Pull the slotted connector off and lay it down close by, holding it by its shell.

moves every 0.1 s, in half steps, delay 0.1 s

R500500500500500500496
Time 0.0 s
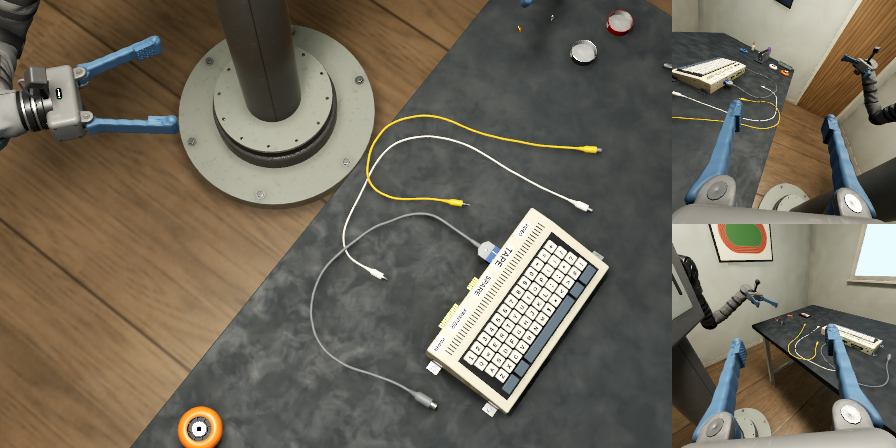C573 R429783392596510525526488404124e341828436 L548806446447520418416475548124e533834553

R515508495503504503500
R537520488509508510490
R566536478513514516500
R590550470520520520489
R606560463521524525500e541512471
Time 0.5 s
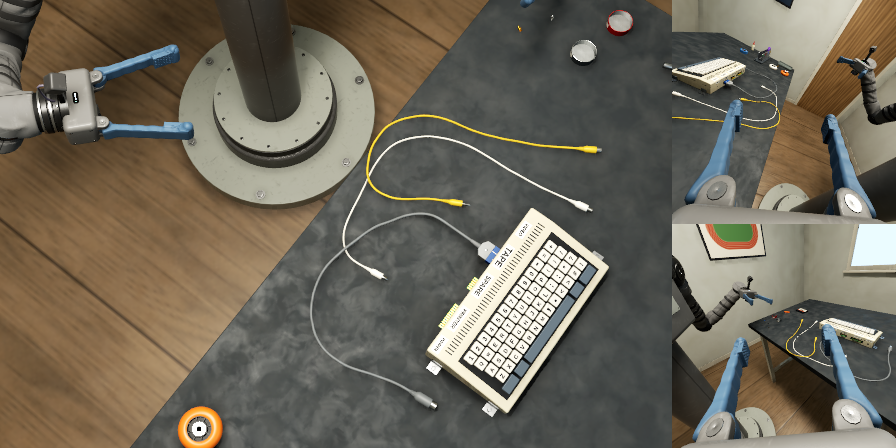C573 R434786390597513521522493403114e342829435 L548806446447520418416475548124e533834553

R616562460520526527494
R616564458518526526500
R616564460518528526494
R616566460515528527500e566508455
R616564460512526526493
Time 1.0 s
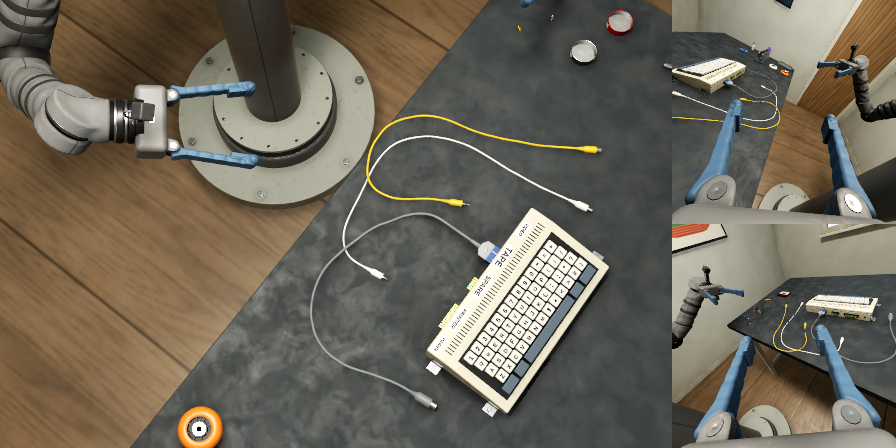C573 R460800381595531507503512401096e352831427 L548806446447520418416475548124e533834553

R616564458510526525500
R616564460508526524494
R616564460506526524500
R616564460504526523494e603502464
R617564461502526522500e604498467
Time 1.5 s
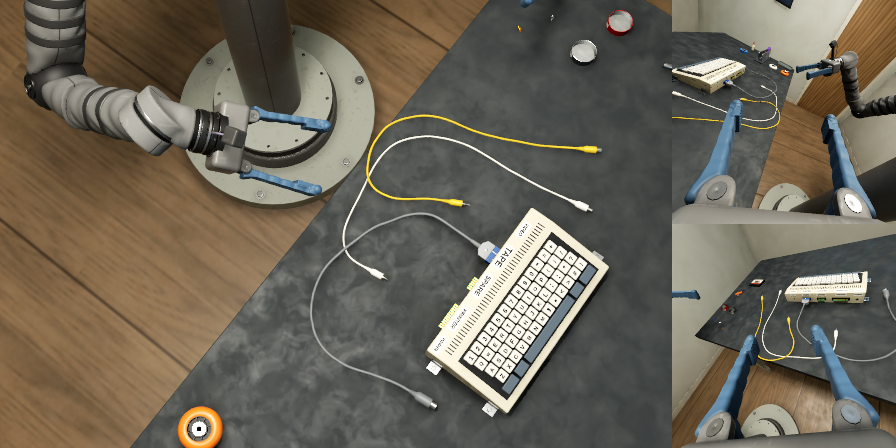C573 R484814373588547493483518403078e369831417 L548806446447520418416475548124e533834553

R617564461500526522494e593484458
R617564461499526521500e578468446
R616564460497526518494e572456440
R617564461496526518500e566434422
R617564461494526515494e560398399
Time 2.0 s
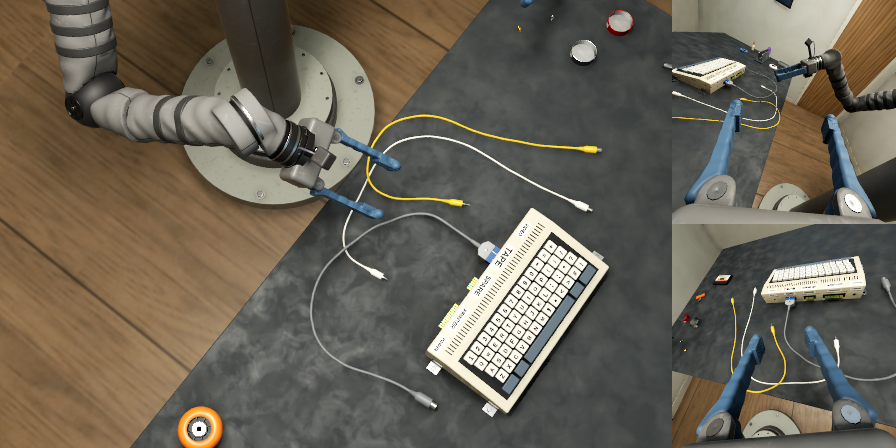C573 R509828364577560479464515408065e388827407 L548806446447520418416475548124e533834553

R615562462492526514500e564362383
R609564460491524512500e582338390
R597560458491524512495e600340416
R586554458490522509500e613362449
R570542462491518507500e607396478
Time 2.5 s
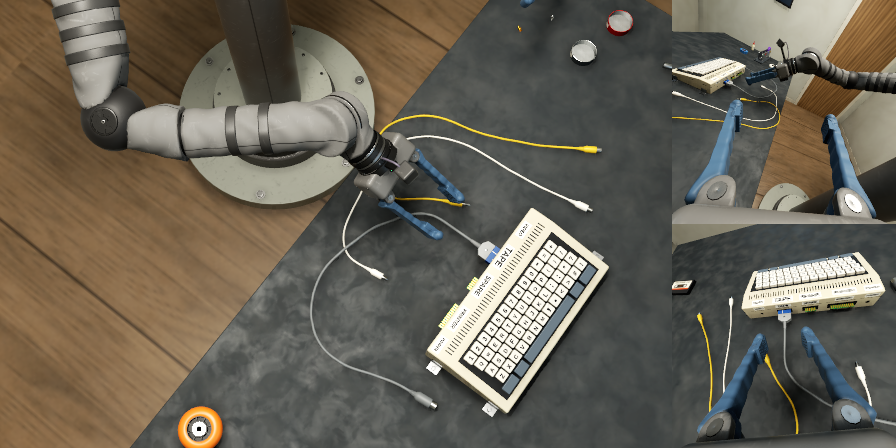C573 R531840358567565464448507415054e404801386 L548806446447520418416475548124e533834553

R554530471492514505500e587430496
R536518479495510502500e561460504
R521510489497506501500e537480505
R510506495e520490503
R506504500
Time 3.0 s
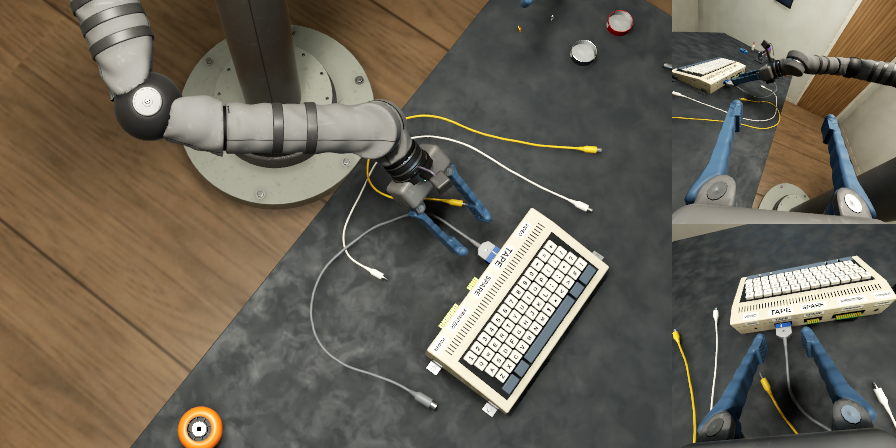C573 R543846352561565454440500420054e421786384 L548806446447520418416475548124e533834553

hold
hold
hold
R509510493500502500495
R518520486500502500492
R527532480
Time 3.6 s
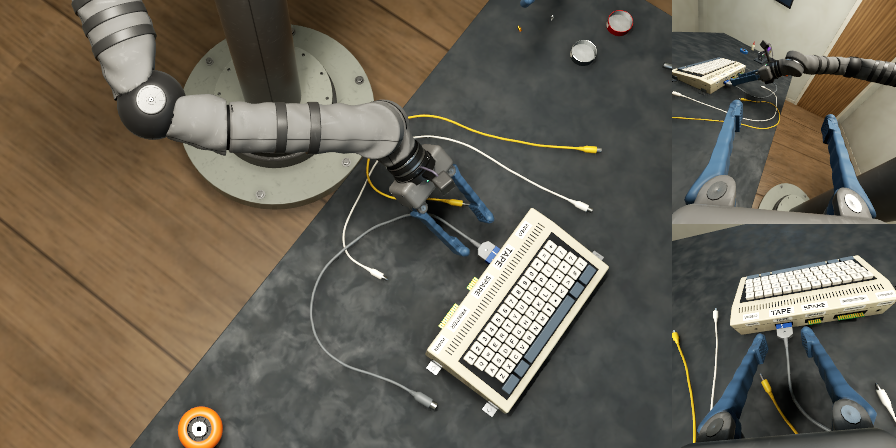C573 R543847352561565454440500420054e422786385 L548806446447520418416475548124e533834553

R529534479500500500493
R524530481
R518522486
R512512490
hold
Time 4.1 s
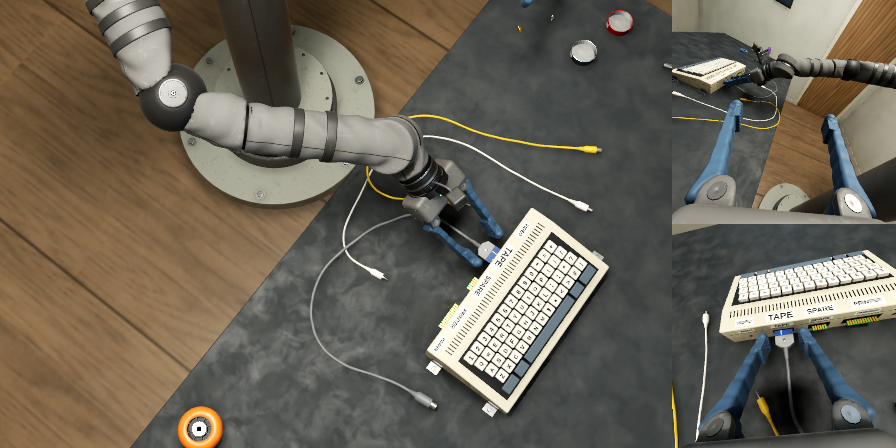C573 R549853348560565454439500421045e429789389 L548806446447520418416475548124e533834553

hold
hold
R500502500500500500460
R500502500500500500460
R500500500500500500460
R500500500500500500460
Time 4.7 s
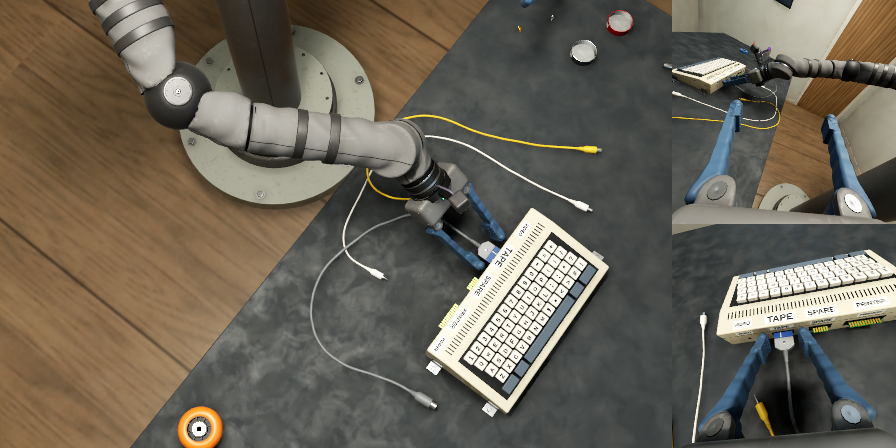C573 R549854347560565454439500421041e430790390 L548806446447520418416475548124e533834553

hold
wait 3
R497500503
R491500507
R484500513
R475498521
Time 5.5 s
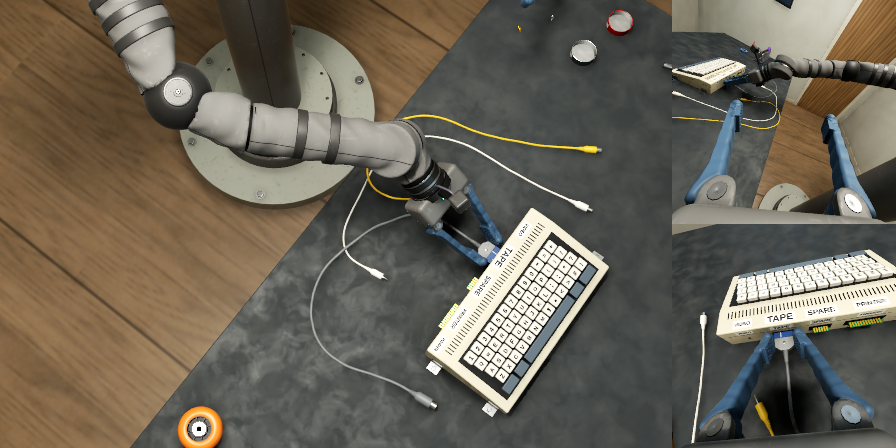C573 R549854347561565454439500421029e430790390 L548806446447520418416474548124e533834553

R466498528e468484477
R463498531500500500500e471458470
R464500527e482434468
R465502525e494424472
R475504516e499440480
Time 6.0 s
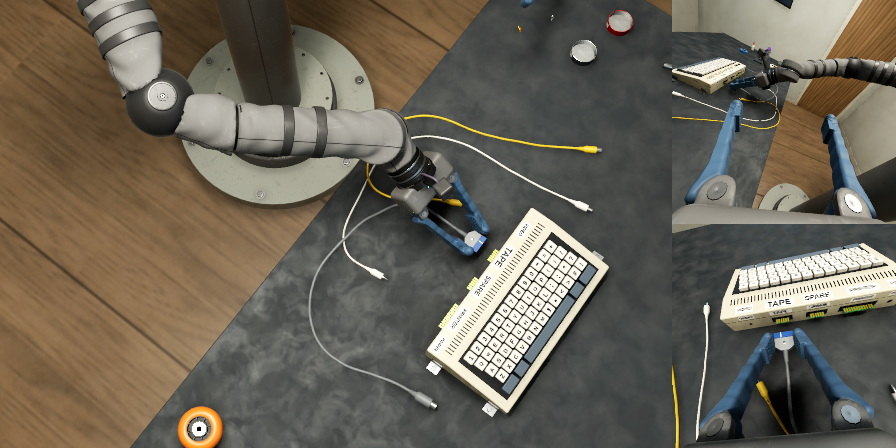C573 R544854352561564453439500421029e424785385 L548806446447520418416475548124e533834553

R485504507
hold
R499500502
hold
hold
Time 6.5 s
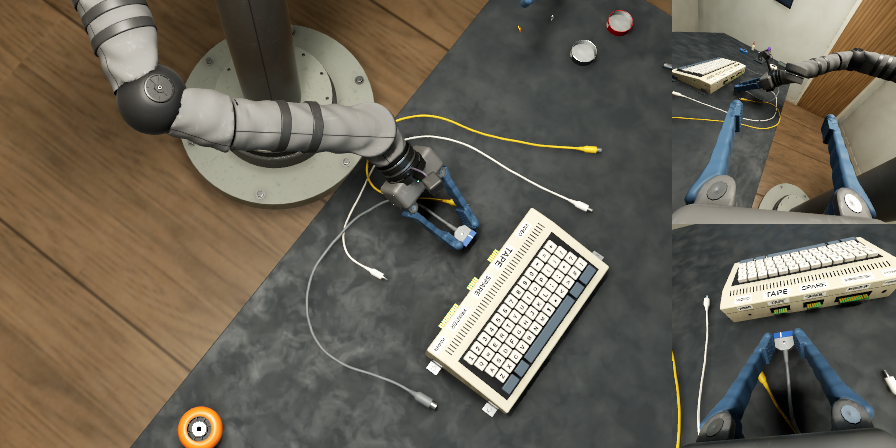C573 R540854354560565454439500421029e424778383 L548806446447520418416475548124e533834553

R498500499501500503500
R494502500503500503500
R490504498504500506500
R490508498504500506500
R490508498504500506500
R491510501504500506500
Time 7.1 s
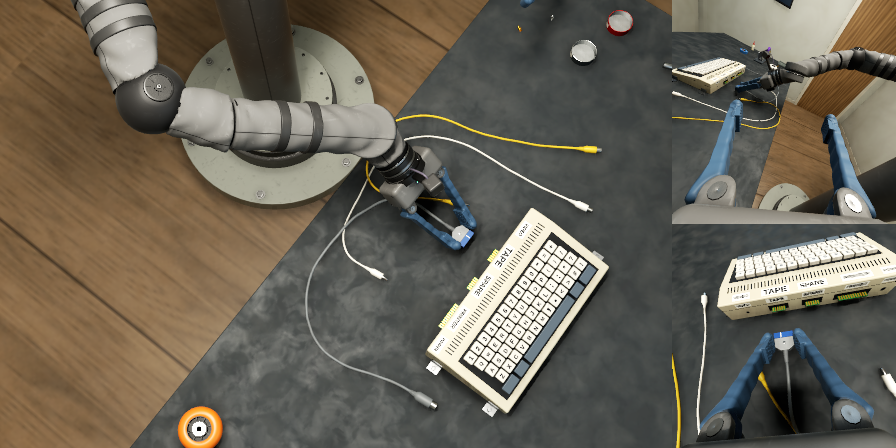C573 R539855354559567455439500421029e424776383 L548806446447520418416475548124e533834553

R491510501504500506500
R494512500504500506500
R496512499
R498510499503500503500
R498510499
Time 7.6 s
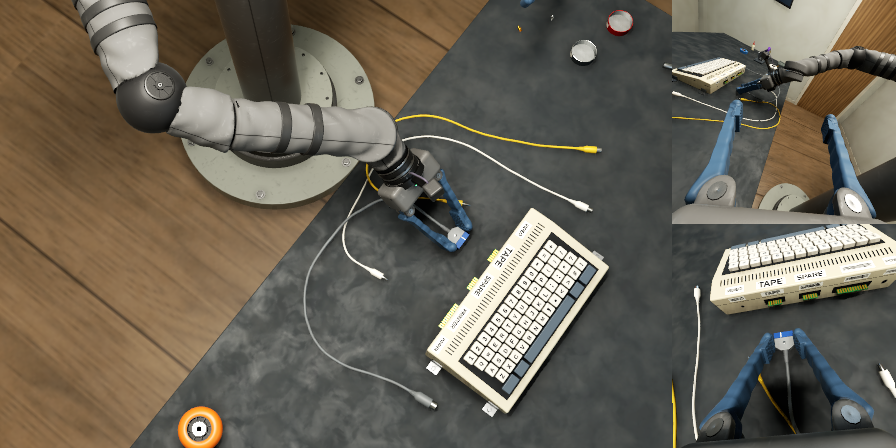C573 R537857354556571457439500421029e425776383 L548806446447520418416475548124e533834553

R500510500
R500500500
hold
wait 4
R500500500500500500519
hold
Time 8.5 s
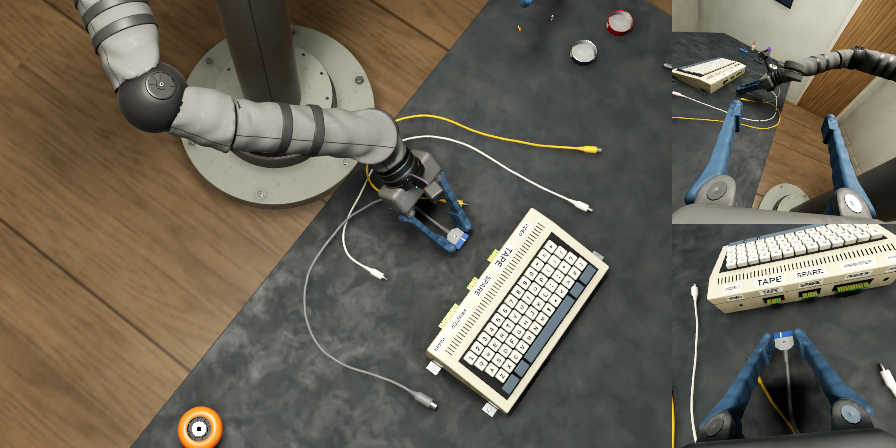C573 R537857354556571457439500421029e425776383 L548806446447520418416475548124e533834553

hold
R498500499
R499502497500500500504
R498494499
R497480501498500499527
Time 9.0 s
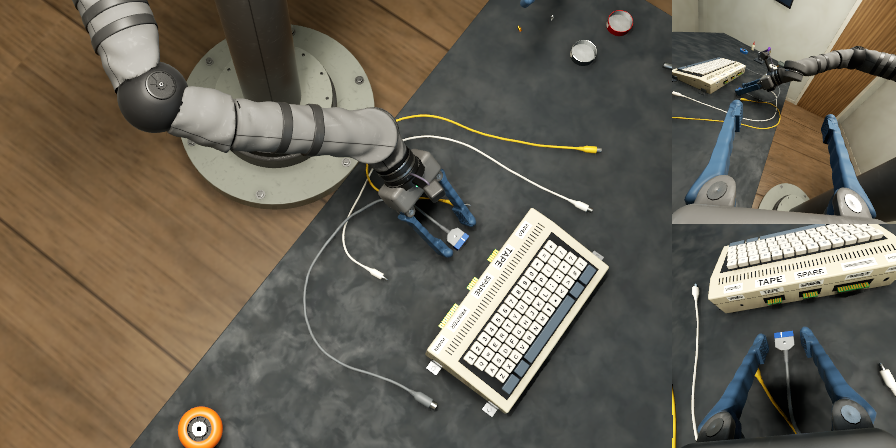C573 R537857354556571457439500421051e425776383 L548806446447520418416475548124e533834553

R493458506497500497500
R489436511497500497537
R481420516498500495500
R473408522496500494520e458440476
R464404527496500494500e453436476
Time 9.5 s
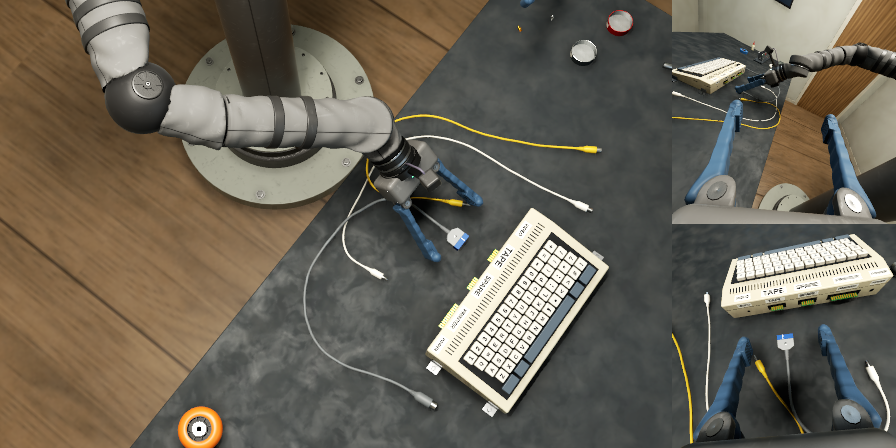C573 R535848356557570456439500421105e421771380 L548806446447520418416475548124e533834553

R458404531496500494510e450434479
R458414531496500494500
R462430528
R473452522
R485474511498500499500
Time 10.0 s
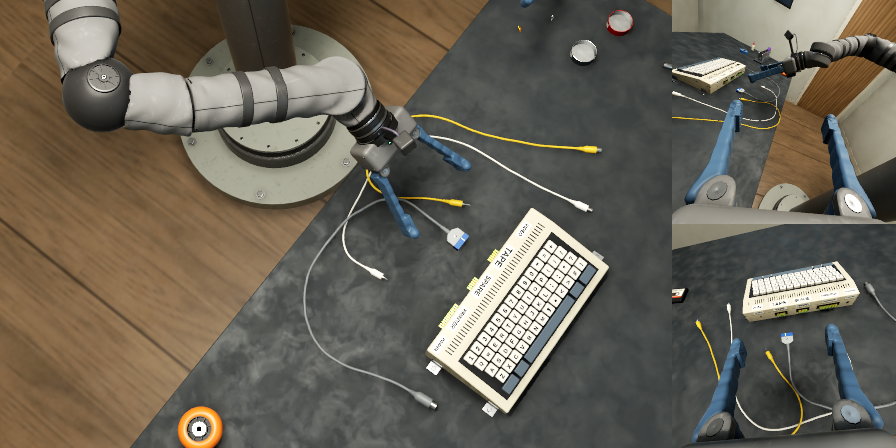C573 R527829362560565454439500421124e411758376 L548806446447520418416475548124e533834553

hold
hold
hold
hold
hold
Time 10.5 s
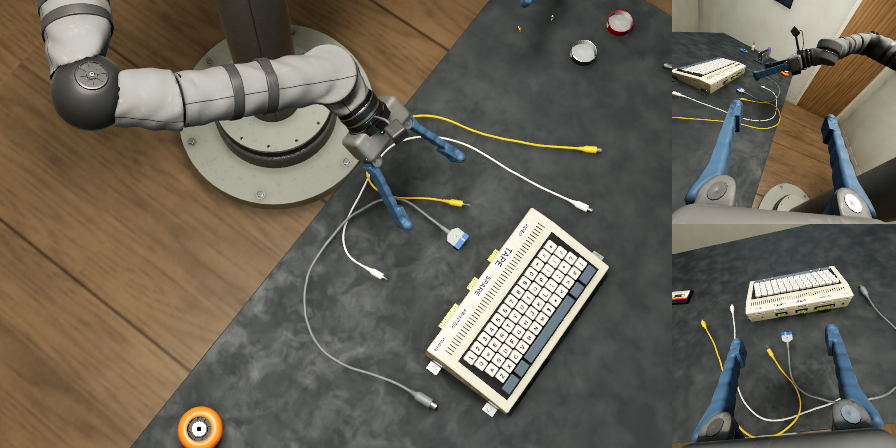C573 R525826363560565453439500421124e409756376 L548806446447520418416475548124e533834553

hold
hold
hold
hold
hold
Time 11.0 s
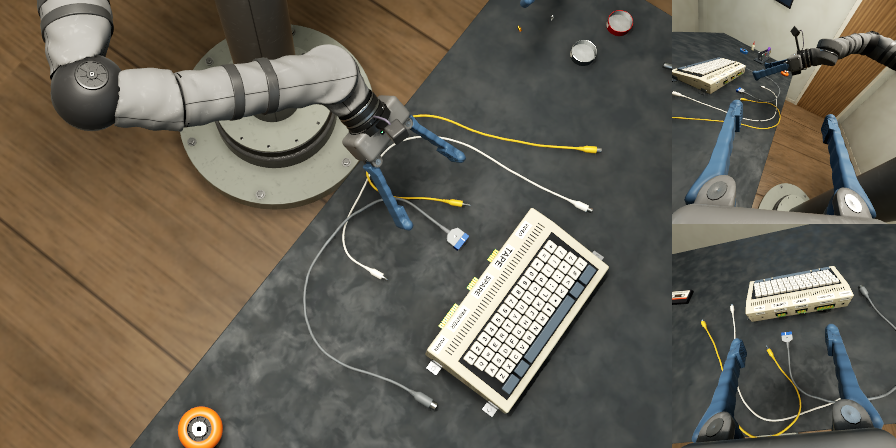C573 R525826363560565453439500421124e409756376 L548806446447520418416475548124e533834553

done
